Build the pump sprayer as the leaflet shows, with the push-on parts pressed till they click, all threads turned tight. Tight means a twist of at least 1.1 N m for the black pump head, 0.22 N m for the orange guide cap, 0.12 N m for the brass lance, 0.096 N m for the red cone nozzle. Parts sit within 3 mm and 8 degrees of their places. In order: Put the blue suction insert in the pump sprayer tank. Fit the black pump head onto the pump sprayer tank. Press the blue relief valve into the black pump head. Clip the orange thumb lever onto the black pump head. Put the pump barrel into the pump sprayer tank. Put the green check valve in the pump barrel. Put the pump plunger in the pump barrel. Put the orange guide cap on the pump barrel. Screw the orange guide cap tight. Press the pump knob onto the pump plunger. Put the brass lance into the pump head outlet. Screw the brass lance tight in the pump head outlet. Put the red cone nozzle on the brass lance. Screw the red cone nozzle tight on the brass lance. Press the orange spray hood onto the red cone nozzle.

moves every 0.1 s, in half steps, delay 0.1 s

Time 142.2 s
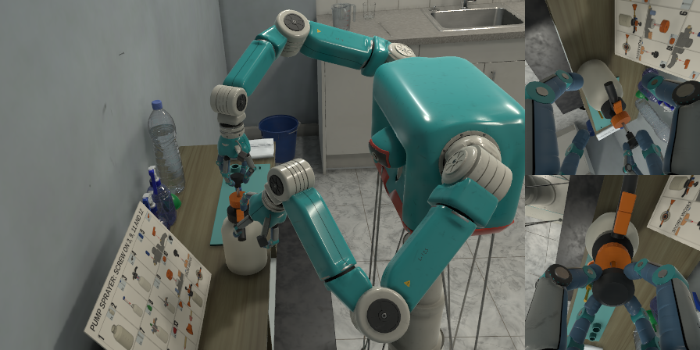C533 R470676522500600500411500546036t500477623i525500623m500526623r475500622e510602581 L481676469460582541422493438080t500547623i546500623m500454623r453500623e539679406

Ri481502492r518503492
R503500500i481503492r518503492
Ri481503491r518503492
Ri481503491r518503492
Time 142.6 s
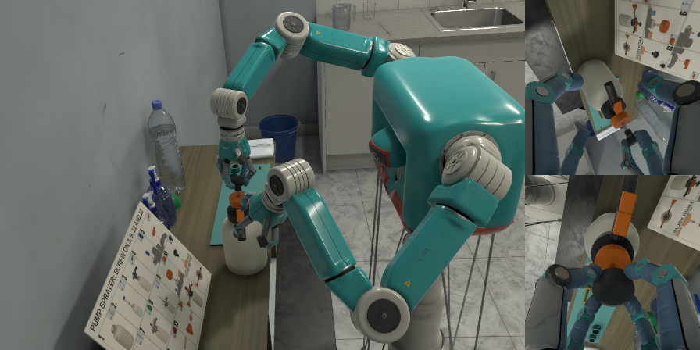C533 R470678522500600500411500546036t500477623i525500623m500526623r475500622e509603581 L481676469460582541422493438080t500547623i546500623m500454623r453500623e539679406

Rt500517493i477503489m500474487r522503490
R503506500t500525486i466502479m500463477r533502480
R503514500t500527485i464502477m500461474r535502478
R502518499t500527484i464502476r535502477
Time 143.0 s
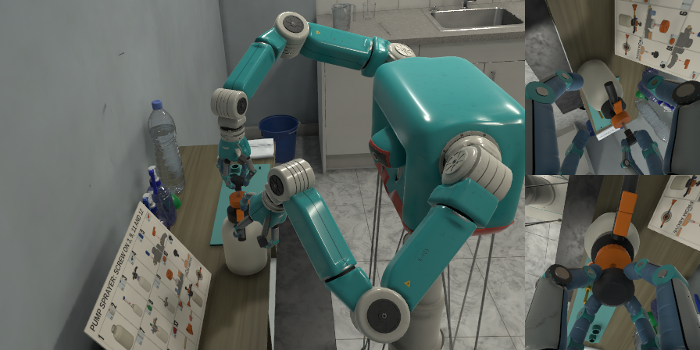C533 R470678522500600500411500546036t500477623i525500623m500526623r475500622e509603581 L481676469460582541422493438080t500547623i546500623m500454623r453500623e539679406

R500518500i464502477r535502478
R503524500i464502477r535502478
R502530503t500526485i464502477r534502479
R502530503m500462476r535500478
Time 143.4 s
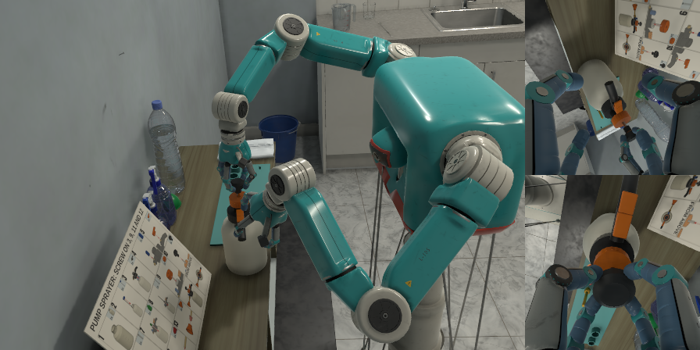C533 R470680522499600499411499546035t500478622i524500622m500526623r476500622e509605581 L482676469460582541422493438080t500547623i546500623m500454623r453500623e539679406

hold
hold
R502514503
R502502503t500520489i471500484m500469484r527500485
R501502502t500507497i489500496m500488496r510500496
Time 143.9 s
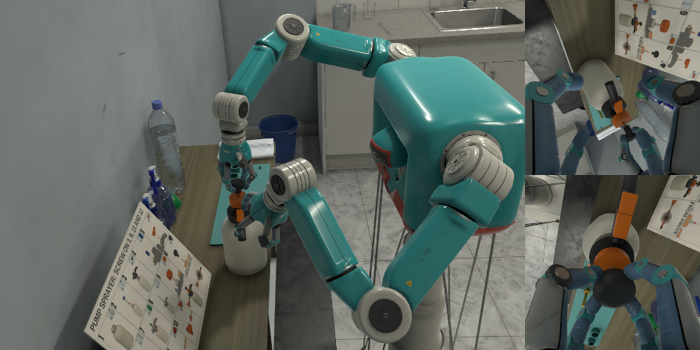C533 R470680522499600499411499546035t500478622i525500622m500526623r477500621e509605581 L482676469460582541422493438080t500547623i546500623m500454623r453500623e539679406

R503502500500498500500t500499500i501500500m500501500r499500500
Rt500498500i502500500m500502500r499500500
R503498500t500497500i503500500m500503500r498500500
R501476502t500497500i503500500m500503500r497500500e505486497
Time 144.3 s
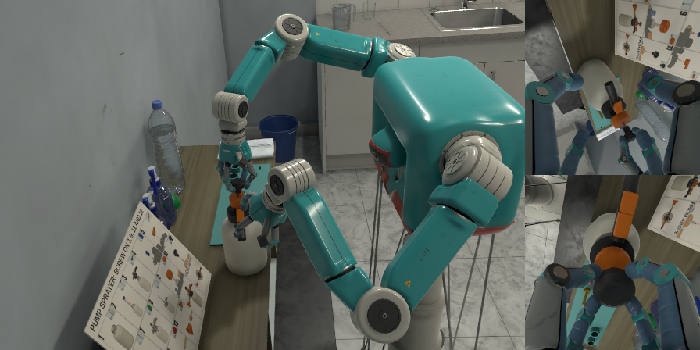C533 R471680522499600499411499545039t500475623i527500623m500528623r474500622e509605581 L481676469460582541422493438080t500547623i546500623m500454623r453500623e539679406

R501452502500498500500t500489500i510500500m500510500r489500501e510474500 L500498503498502501500t500496500i495500500m500504500r505500500
R504444512500486500500i509500500m500507500e509474513 L498494518490512502500t500495500m500505500
R506454523500470500500i507500500r492500501 L496490539478526503500t500499500i498500500m500502500r502500500e458456513
R505474531500452500500 L488488560468540503500t500490499i485500498m500516498r515500498e438430524
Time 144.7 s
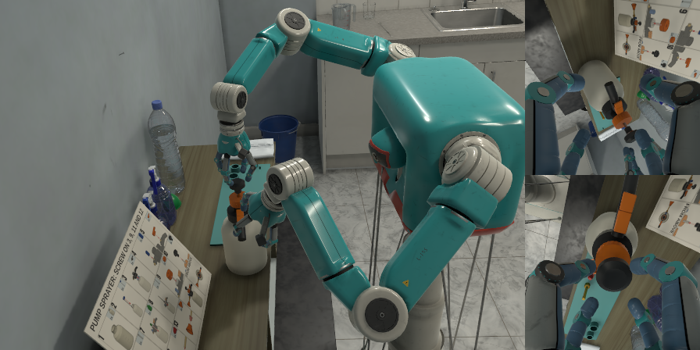C533 R470674523499600500410500544051t500469623i532500623m500534623r469500622e510600582 L481676469461582541421492440077t500545623i545500623m500455623r455500623e537678407

R504488537503438500500t500504500i496500500m500496500r504500500 L483488570462550502500t500498500i499500500m500501500r502500500e430418539
R505494538503432500500t500508500i492500500m500492500r508500500 L482486579462554502500t500489499i486500498m500514498r514500498e431420558
R509498540501430502500t500507499i489500498m500489498r511500498 L484486585464556501500t500503500i506500501m500494501r495500501e435412570
R510502539500430500500t500501500i498500500m500497500r502500500 L483484590466556497500i505500501
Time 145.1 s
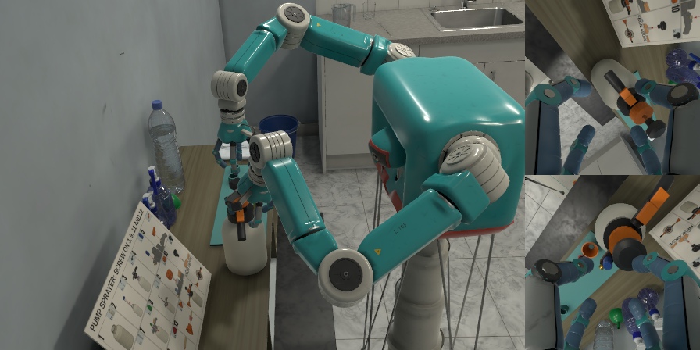C533 R471669530500600500400500500053t500467623i534500623m500534623r467500623e511600590 L477674484472592529405479476062t500538623i537500622m500463623r463500622e523661415

R508510539500430500500t500504500i496500500m500495500r504500500 L481484591468556496500m500492501e451420600
R506528547501430502500t500503501i497500501r502500501 L482486589469558495500e461416605
R507548556501432502500 L480484583471560491500e476430612
R510560556503432500500t500507497i488500496m500488496r512500496 L482486579475560488500e489442617
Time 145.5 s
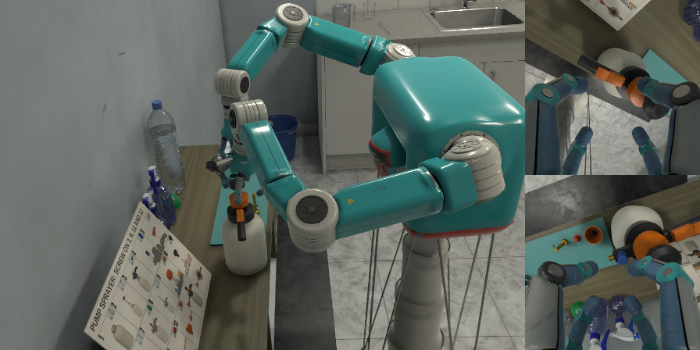C533 R472673540499600500413499450041t500472623i528500623m500527623r473500623e511603600 L472671503486598515404483523069t500541623i541500623m500459623r459500623e512643436

R509568555502430499500t500518492i475500488m500474487r526500487 L484490572478556489500e501452619
R508570553500432500500t500500501i501500501m500502501r499500501 L488500552484544491500
R509572555501432502500 L494510533490530492500
R510570552501430502500 L499508516495514496500
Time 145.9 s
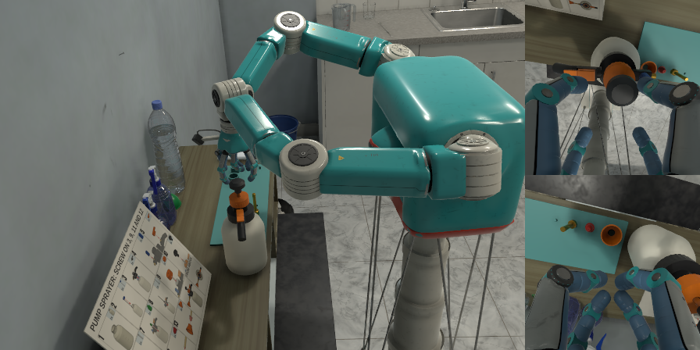C533 R473685550500600500444500417014t500484619i513500617m500512617r488500617e511611611 L469670517497600503418496558070t500541623i541500623m500458623r458500623e511633460

R507562549501430502500e507534534 L501500504
R508556546501432502500e508528529
R507550541501430502500t500499500m500501500r499500500e508530529
R505548543500430500500e507528524
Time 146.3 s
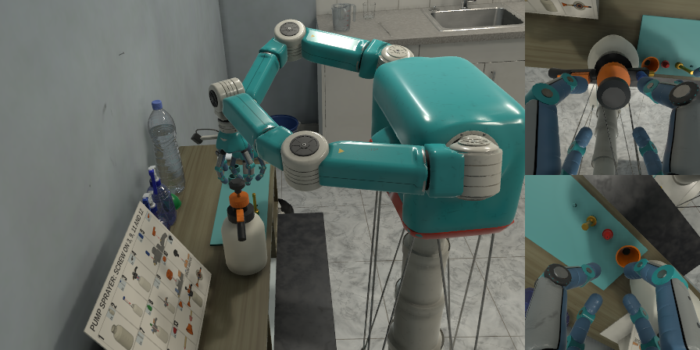C533 R475702563500600500498500400037t500475624i525500623m500525623r475500623e512619619 L468671520500600500424500565070t500541623i541500623m500458623r458500623e512632465

R505548543500432500500
R507548541501432502500
R506546537501434502500
R505546528501452502500
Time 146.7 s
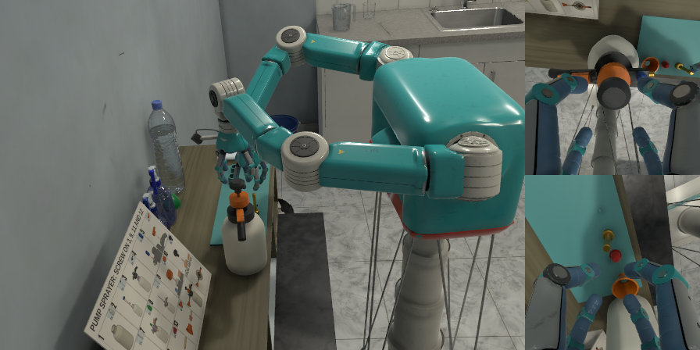C533 R475713572500600500548500412038t500474624i525500623m500526623r475500623e514625624 L468671520500600500424500565070t500541623i541500623m500458623r458500623e512632464

R504542517500474500500
R503524508500488500500
hold
hold
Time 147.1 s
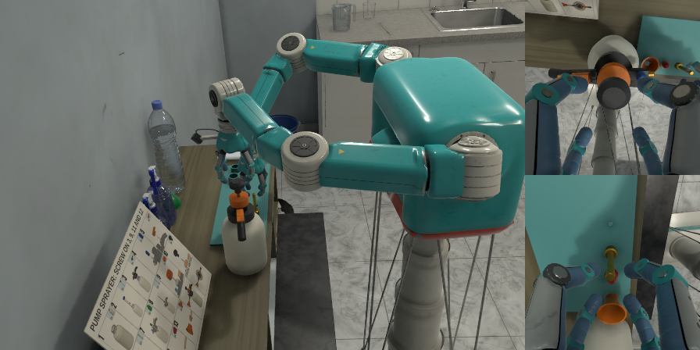C533 R476722576501600500568500427038t500474624i525500623m500526623r475500623e514631626 L468671520500600500424500565070t500541623i541500623m500458623r458500623e512632464

hold
R501516502 L498518501500498500500
R501534504 L497538502500494500500
R502544506 L500548503
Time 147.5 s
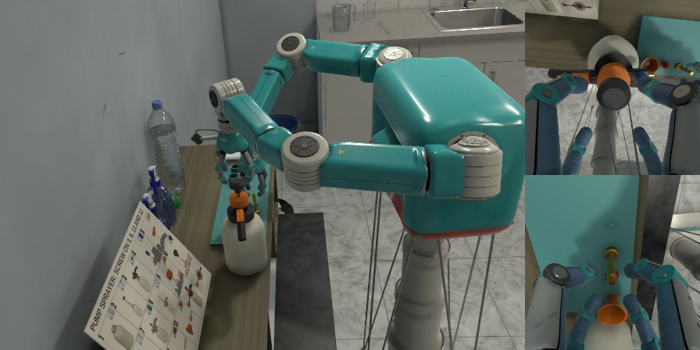C533 R476723576500600500568500427038t500474624i525500623m500526623r475500623e514632626 L468673520500600500424500565070t500541623i541500623m500458623r458500623e512633465

R501544502e492522486 L501548502
R503546500e492528486 L503550500
R502544499e496532488 L503548500
R503544500e498532490 L502548499500498500500
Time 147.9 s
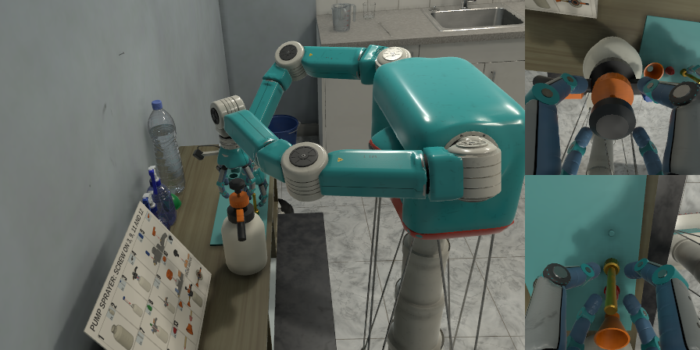C533 R476734577500600500568500427038t500474624i525500623m500526623r475500623e513637623 L468684520500600500422500563070t500541623i541500623m500458623r458500623e512639464

R500538500t500505500i495500500m500496500r505500500 L501542502t500496500i496500500m500504500r504500500
R503524500t500513500i488500500m500488500r512500500 L503528500t500488500i488500500m500512500r512500500
Rt500513500i487500500m500488500r512500500 Li488500500m500512500r512500500
Rt500507499i491500499m500490499 Lt500489500i488500500m500512500r512500500
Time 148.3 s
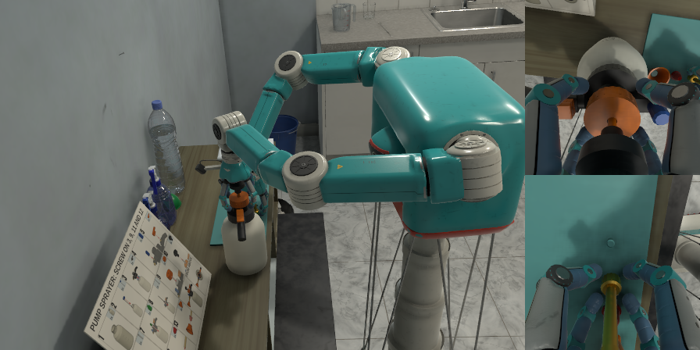C533 R476742577501600500568500427035t500476624i524500623m500524623r476500623e512643621 L467693520500600500422500562067t500540623i540500623m500460623r460500623e513644464

Rt500506498i492500497m500492497r508500497 Lt500498500i496500499m500504499r503500499
Rt500509495i488500494m500488494r513500493 Lt500494498i490500497m500509497r509500497
Rt500511494i486500492m500486492r516500491 Lt500489496i483500494m500517494r516500494
Lt500486495i480500492m500520492r519500493
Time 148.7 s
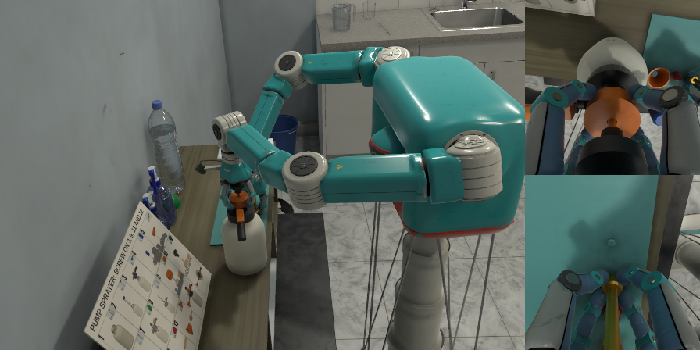C533 R476742577500600500568500427017t500485624i515500623m500516624r484500624e512643621 L467693520500600500422500562049t500531623i531500624m500469624r469500623e513644464

Rm500486493
Rm500486493r515500492
Ri486500493
Rm500485492r516500491
Rt500510494i486500492r517500491
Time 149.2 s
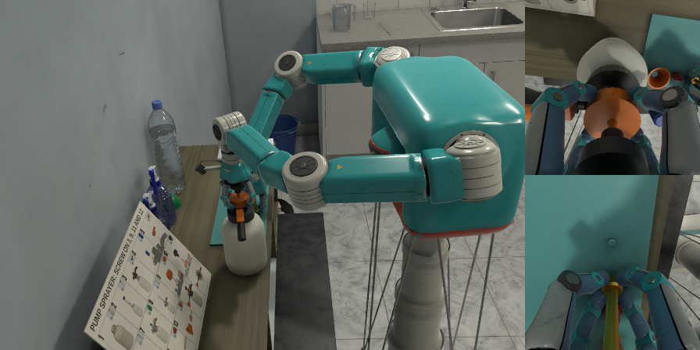C533 R476742577500600500568500427015t500486623i514500623m500515623r485500623e512643621 L467693520500600500422500562046t500529623i530500623m500470623r470500623e513644464

hold
R503498500t500511494i485500491m500484491r517500490
L504494499
Rr518500490
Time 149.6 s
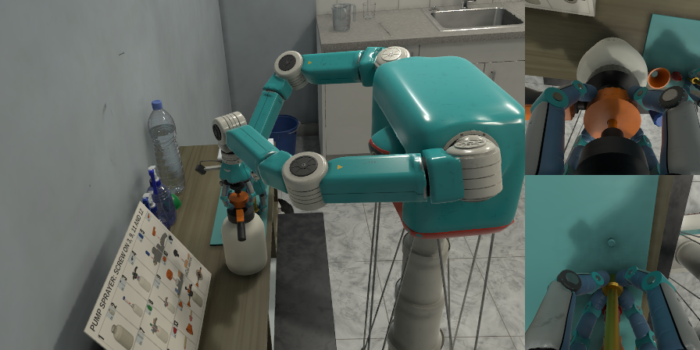C533 R476742577500600500568500427015t500487622i514500622m500515623r485500623e512643621 L467693520500600500422500562046t500529623i530500623m500470623r470500623e513644464

hold
Rt500512494i484500492m500483491r519500490
Ri484500491r519500489
Ri483500491m499482490
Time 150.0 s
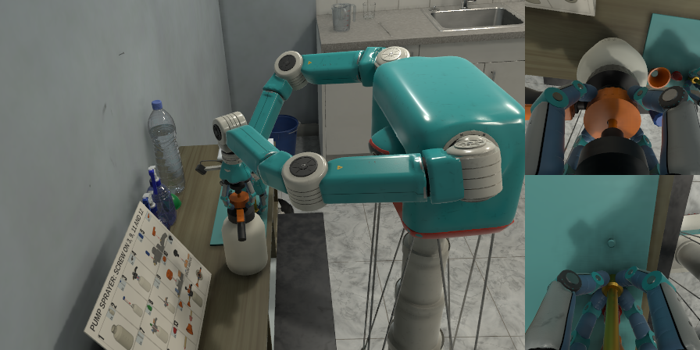C533 R476742577500600500568500427015t500487622i514500622m500515622r485500623e512643621 L468693520500600500422500562046t500529623i530500623m500470623r470500623e513644464

R503486500t500520487i473500481m500472480r529500479 Lt500479491i470500485m500530486r529500486
R503466498t500528478i463500467m500462467r539500465 Lt500470483i459500473m500541474r541500474
R503450483496496501500m500462466r539500464 L501490492506502501500t500470482i458500472m500542472r541500473
R499444460487486502500t500528478i463500467 L499482474513506501500
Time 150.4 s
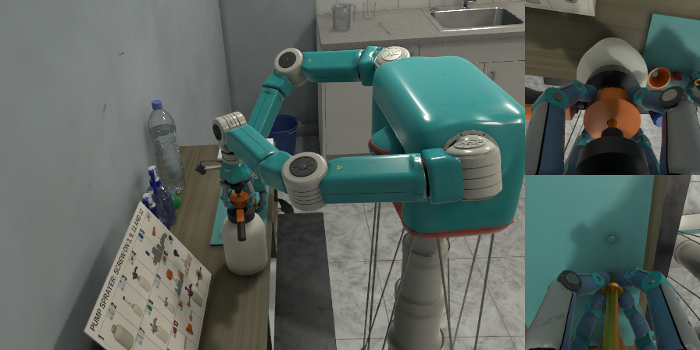C533 R476739577500600500568500427014t500487622i513500622m500514622r486500622e513641622 L468693520500600500422500562045t500529622i529500623m500471623r471500622e513644464

R495440437478478503500 L496482456519508499500
R493436420473474504500t500527479 L495484445523506498500t500471483
R492434415473474507500e493486490 L495486440526506499500
R494434414474474508500e491484484 L495488437529506499500
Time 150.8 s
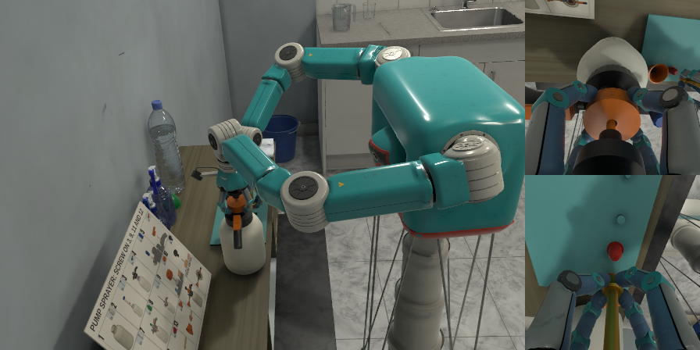C533 R474725562499599483579490440013t500488622i513500622m500514622r486500622e513637623 L466691510500599515425491566044t500528622i529500622m500471622r471500622e511647450

R495434413476476507500e490488482 L495494437529506499500
R494432414476478507500e490492478 L495494440528506502500e508520455
R497438416479478508500e488498476 L496506439527506500500e527536430
R492432415478480510500e488494472 L493500441530504501500e529528431
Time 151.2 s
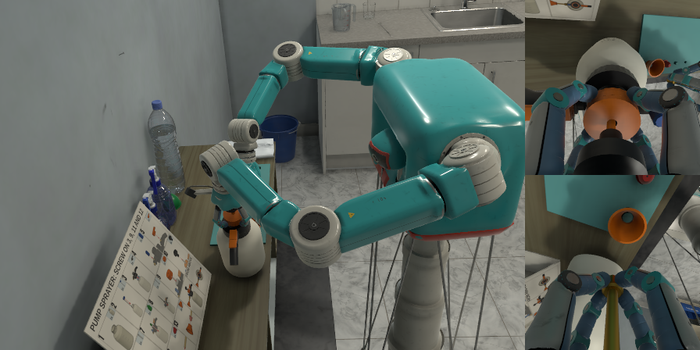C533 R473714545499595468588485455013t500488622i513500622m500514622r486500622e511635619 L465691499502595532428479566044t500528622i529500622m500471622r471500622e514654432

R495440413478480510500e487498468 L498512438529504499500
R492434413476480512500 L495508440528506502500
R492434415476480514500 L494512443528504502500
R496438417474478516500 L497518446529502499500
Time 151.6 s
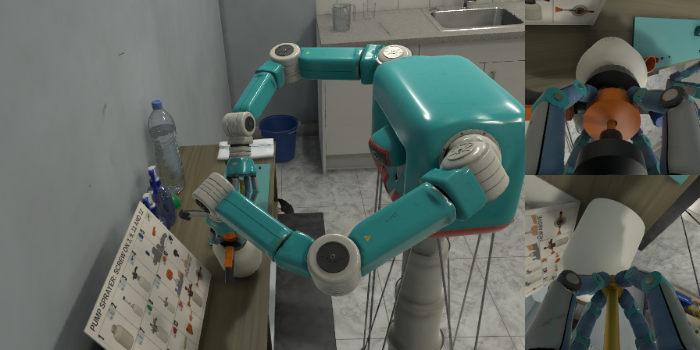C533 R471698524498587450596487474013t500488622i513500622m500514622r486500622e508633612 L464693485502584554431462562044t500528622i529500622m500471622r471500622e521660419

R494436414474478518500 L498522448529502499500
R494436414472478520500 L499524454526500499500
R495450423477482516500e490510458 L501518467519500499500
R498478438484488511500e491512460 L502506486510500500500
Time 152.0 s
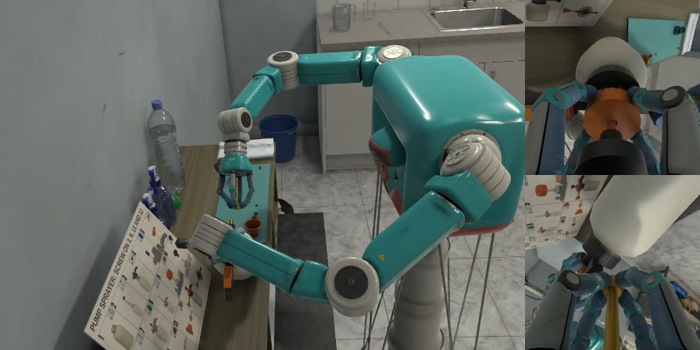C533 R469685505498575434600496492013t500488622i513500622m500514622r486500622e506636605 L463699475502572569431451554044t500528622i529500622m500471622r471500622e528668412

R500494458490494507500
R502500482
hold
hold
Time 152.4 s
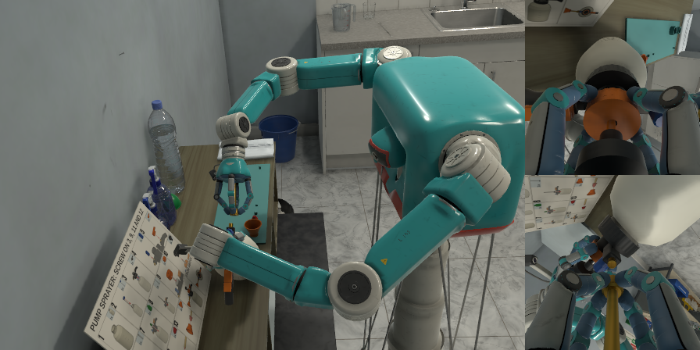C533 R469684497498571429600499496013t500488622i513500622m500514622r486500622e505638599 L463700474502571571431450553044t500528622i529500622m500471622r471500622e529669411

hold
hold
L501496502502500499500
R503496500
L503496500
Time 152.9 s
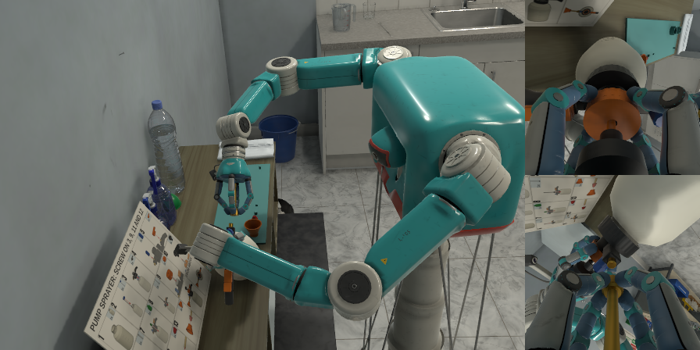C533 R469684497498571429600499496013t500488622i513500622m500514622r486500622e505638599 L463700474502571570431450553044t500528622i529500622m500471622r471500622e529669411

hold
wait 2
R502498499500494507500t500523484i468500475m499466473r535500471
R500500500500488514500t500520487i472500480m499470478r531500476
R500502500502484520500t500517490i475500484m498473482r528500481
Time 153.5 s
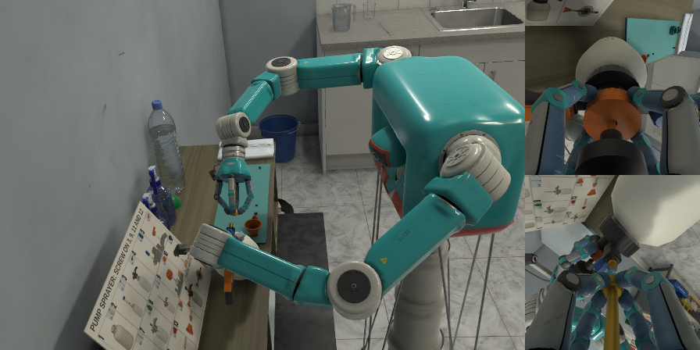C533 R469684497497571429600501498013t500488622i513500622m500514622r486500622e505639599 L463700474503571571431450553044t500528622i529500622m500471622r471500622e529669411

R500504500503482522500t500516491i478500486m498475484r526500483
R499504498504480524500t500515492i479500488m498477486r524500485
R497504500503478525500t500514492i480500488m498479487r523500485
R497502500503478525500i481499489m498480488r522500486
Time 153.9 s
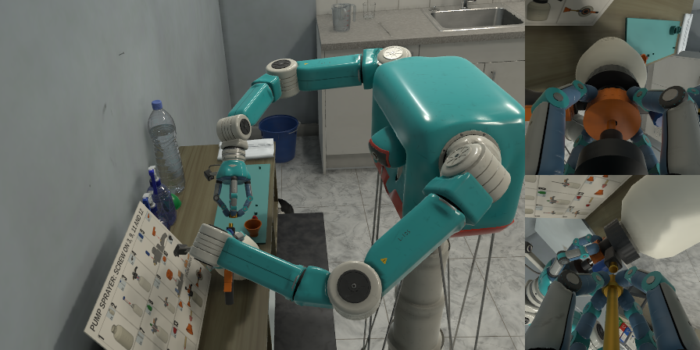C533 R468685497496571430598517511014t500487622i513500622m500514622r486500622e505640598 L463700474503571571431450553044t500528622i529500622m500471622r471500622e529669411

R497502500502480523500t500513492i482499489m498481488r521499487
R499502498502484520500t500513493i482499490m498481489r521499488
R500502500501488516500i482499490m498481489r520499488
R500502497501492509500t500512493i483499490m498481489r520499488
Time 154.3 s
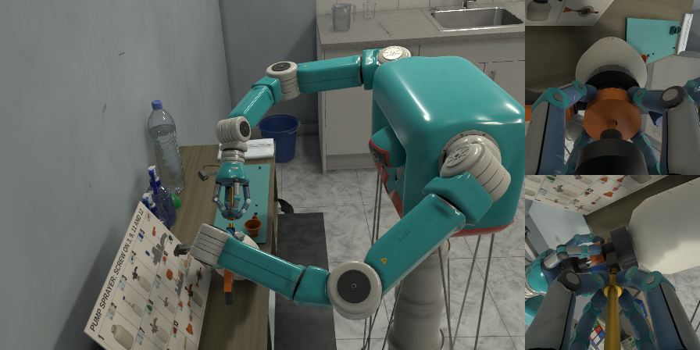C533 R467687497494571430592531525015t500487622i514500622m500515622r486500622e505642598 L463700474503571571431450553044t500528622i529500622m500471622r471500622e529669411

R501504494i483499490m498482489r520499488
R503506493i483499491m498482490
R503504493i483499491m498482490r520499489
R503504493t500512494i483499491m498482490r520499489e499496496
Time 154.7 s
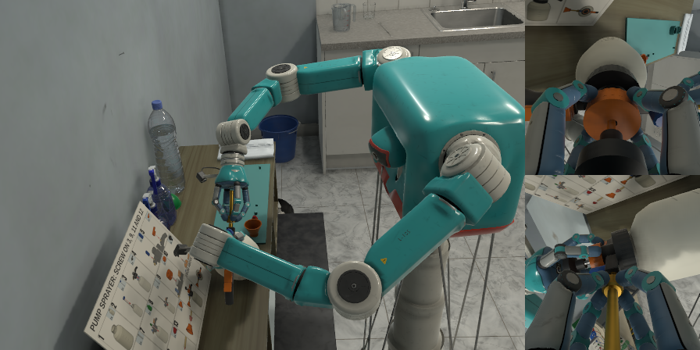C533 R466688496494572431589536529015t500487622i514500622m500515622r486500622e505643596 L463700474503571571431450553044t500528622i529500622m500471622r471500622e529669411

R503504493i483499491m498482490r519499489
R503502493i483499491m498482490r520499489
R503502493499506496500i483499490m498482490r520499488
R504502495497530471500i483499490m498482490r519499488
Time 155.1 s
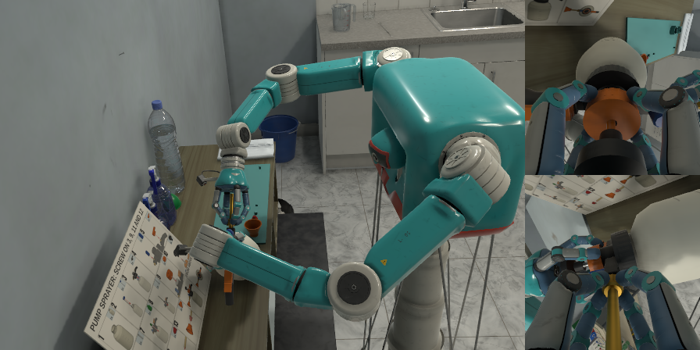C533 R466690494494572431589536529015t500487623i514500623m500515622r486500623e504642595 L463700474503571571431450553044t500528622i529500622m500470622r471500622e529670411

R504500495494558443500i483499490m498482490r519499488
R502498496492572430500i483499490m498482490r519499489
R503498498490574426500i483499490m498482490r519499489e499486498
R504500499492574425500i483499490m498482490r519499489
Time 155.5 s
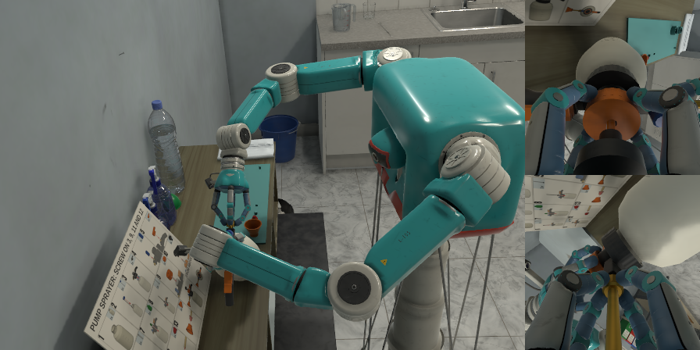C533 R466690494493572431599510501015t500487623i514500622m500515622r486500622e504641595 L463700474503571570431450553044t500528622i529500622m500470622r471500622e529670411

R503498498492574425500i483499491m498482491r519499490
R505500497492576425500i483499491m498482491r519499490e499482496
R503500498492576425500i483499491m498482491r519499490
R503498498492574425500i483499491m498482490r519499489
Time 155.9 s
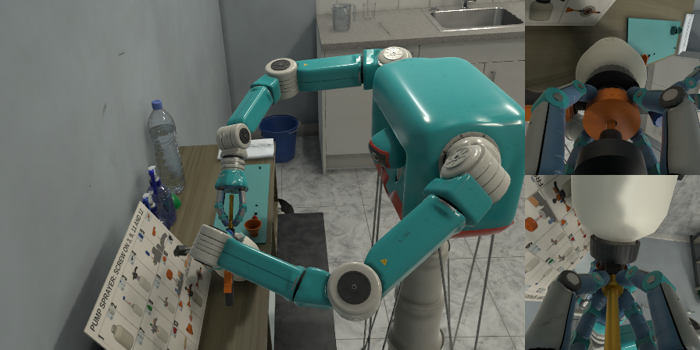C533 R466690494493571430570453446015t500487623i514500622m500515622r486500622e504638594 L463700473503571570431450553044t500528622i529500622m500470622r471500622e529670411

R503500498492574425500i483499491m498482490r519499489e499478491
R503498498492574425500i483499491m498482490r519499489
R503498498492576425500i483499491m498483490r519499489
R503498498492576425500i483499491m498482490r519499489
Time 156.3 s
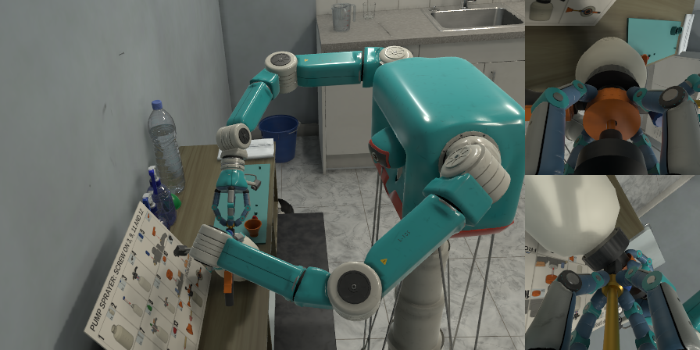C533 R466690494494571430500430428015t500486623i514500622m500515622r486500622e504633593 L463700474503571570431450553044t500528622i529500622m500470622r471500622e529670411

R503498498492574425500i483499491m498483490r519499489e501472487
R502500499492574425500i483499491m498483490r519499489
R502500499493576427500i483498491m498483490r519499489
R503498500493576427500i483498491m498483490r519498489
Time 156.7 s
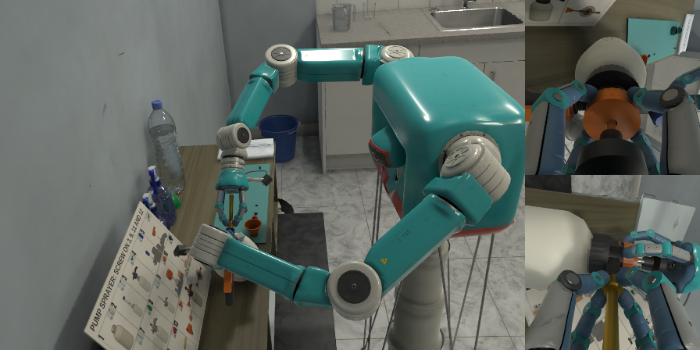C533 R467690494494571430430447452015t500487623i514500622m500515622r486500622e504627591 L463700474502571570431450553044t500528622i529500622m500470622r471500622e529669411

R501496502492576425500i483498491m498483490r519498489
R501496502490576426500t500512493i483498491m498483490r519498489e501488494
R501496502491576428500i483498491m498483490r519498489e502492499
R502496503491574428500i483498491m498482490r519498489e501496502
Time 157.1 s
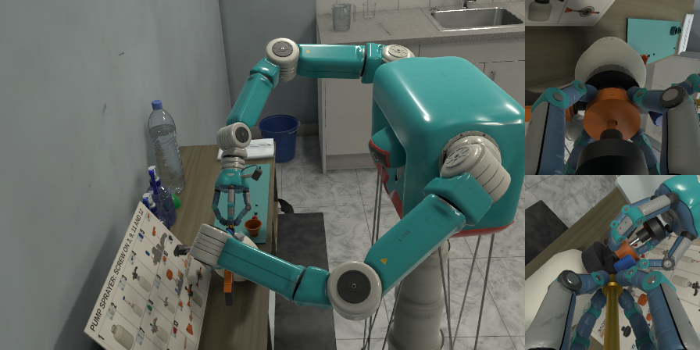C533 R467690494494571430400496504015t500487623i514500622m500515622r486500622e504623589 L463700474502571570431450553044t500528622i529500622m500471622r471500622e529670411

R502494503493574427500i483498491m498482490r519498489e500498500
R502494503492574425500i483498491m498482490r519498489e500502503
R502494503491574428500i483498491m498482490r519498489e500500503
R501494504491574428500i483498491m498482490r519498489e500500503
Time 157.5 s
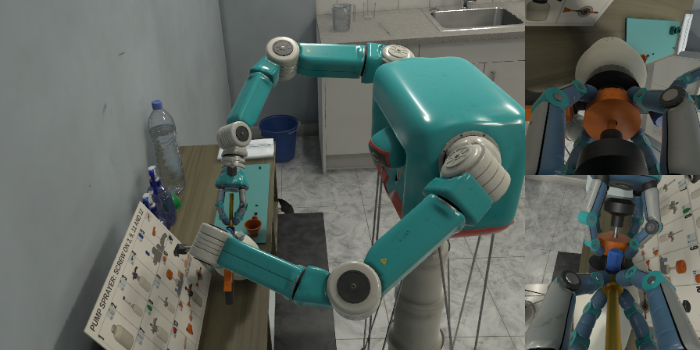C533 R467689494494572430429546553015t500487622i514500622m500515622r486500622e504622589 L463700474503571571431450553044t500528622i529500622m500471622r471500622e529669411

R502494506491574428500i483498491m498482490r519498489e501496504
R502494506493574427500i483498491m498482490r519498489
R502492506493570431500i483498490m498482490r519498489
R502492503495544457500i483498490m498482490r519498489
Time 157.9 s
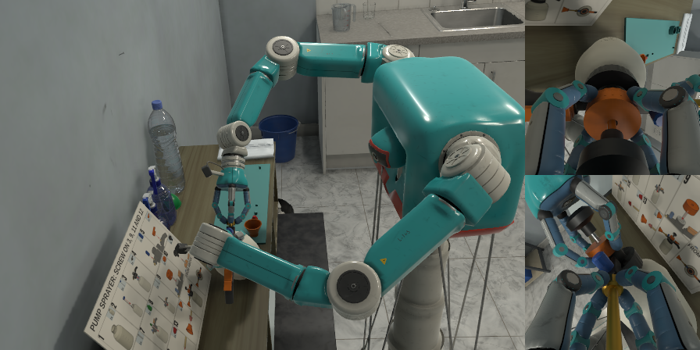C533 R467689495494571430498570572015t500487622i514500623m500515622r486500622e504621589 L463700475503571571431450553044t500528622i529500622m500471622r471500622e529670411

R502494503497518485500i483498490m498482490r519498489
Ri483498491m498482490r519498489
Ri483498491m498482490r519498489
Ri483498491m498482490r519498489
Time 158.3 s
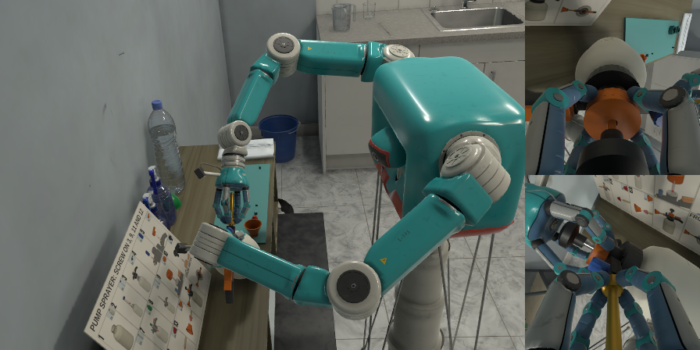C533 R467689495494571430526569568015t500487622i514500623m500515622r486500622e505619589 L463699475503570571431450553044t500528622i529500622m500471622r471500622e528670411

R502498499i483498490m498482490r519498489
R500502497501498502500t500509495i487498493m499486493r515498492
Rt500503499i495499498m500495498r505499498
R502498499501492509500t500499500i501500500m500501500r499500500
R504498499504466534500t500498500i502500500m500502500r498500500
